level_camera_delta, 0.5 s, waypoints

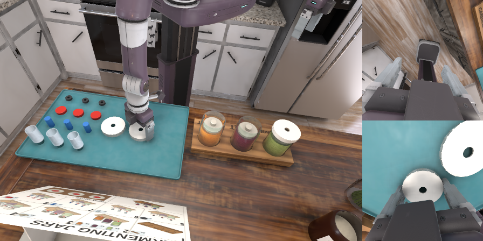R -103 621 471, -1 100 -1, -75 0 66, 86. L 493 341 765, 0 100 0, -77 0 -63, 94. Base. Camera 641, 6 76 64, 100 -8 0

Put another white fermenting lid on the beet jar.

R520460500500480500491 L501500500500500500500 B500500500
